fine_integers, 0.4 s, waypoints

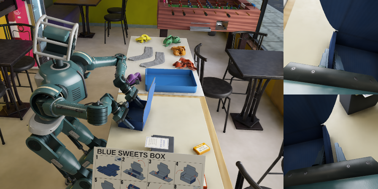R 443 -72 44, 70 -6 -71, -9 -100 -1, 26. L 468 140 44, 72 -8 -69, -10 -100 1, 14. Base. Camera 626 -1171 964, -10 84 -54, 99 14 3
44260,-7197,4389,28751,-1384,11874,2588,46786,13982,4394,28455,-1353,12079,1370,0,0,0

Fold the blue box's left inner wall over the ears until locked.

44289,-7010,6841,29629,-1361,9530,2588,46987,14131,3159,28648,-1398,11807,362,-2,4,1
